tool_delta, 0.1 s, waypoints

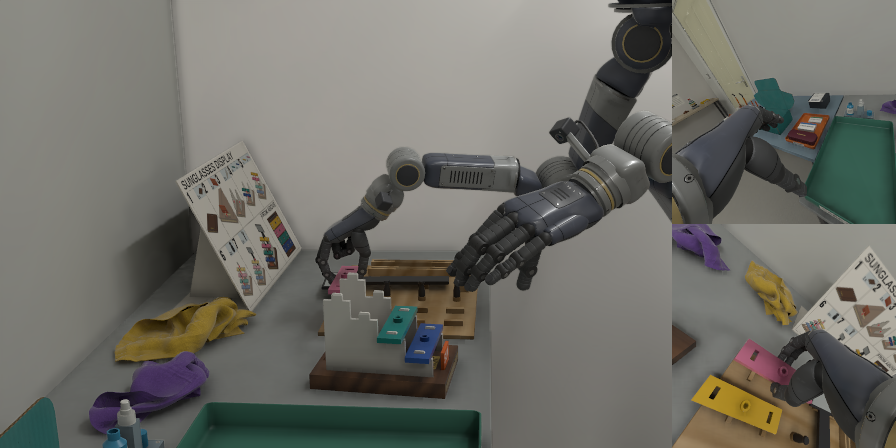R -7 545 1661, -2 100 0, -99 -2 17, 33, tips 15 22 124, 23 70 125, 6 70 125, -9 41 57, -21 41 52. L 166 338 1011, -48 87 10, 74 34 58, 96, tips 15 12 123, 21 -106 124, 4 -106 125, -13 -107 122, -28 -104 102. Base. Camera 1438, -1 26 97, 100 4 0

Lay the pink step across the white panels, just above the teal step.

R558480423500500501485t501517496i499492498m499492497r500501499l500500499 L499500500 B500500500
